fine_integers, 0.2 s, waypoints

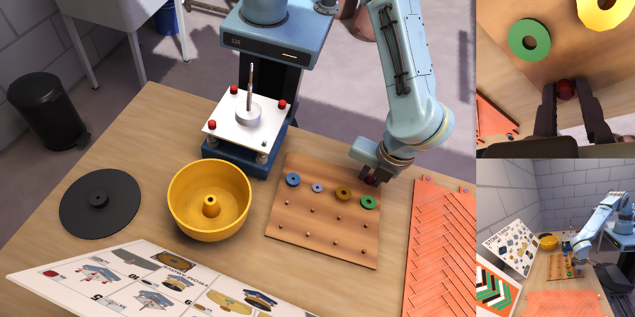R 564 437 22, 0 0 -100, -22 -98 0, 22. Base. Camera 1016 275 605, -55 -19 -82, -37 93 3
56386,43673,2213,31209,-3446,40,2166,0,0,0

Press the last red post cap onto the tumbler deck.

56417,43660,2159,31207,-3443,44,93,4,-4,0
